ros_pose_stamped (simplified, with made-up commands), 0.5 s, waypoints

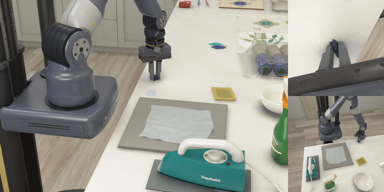R 249 364 14, 0 1 -100, -84 -54 0, 14. Camera 527 -1145 747, -18 86 -47, 98 20 -1
pose: {position: {x: 0.2491, y: 0.3639, z: 0.0138}, orientation: {x: -0.877, y: 0.481, z: 0.002, w: 0.004}}
gripper: {position: 0.0138}

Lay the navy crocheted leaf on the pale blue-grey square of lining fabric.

pose: {position: {x: 0.2529, y: 0.3575, z: 0.0370}, orientation: {x: -0.877, y: 0.480, z: 0.002, w: 0.001}}
gripper: {position: 0.0068}
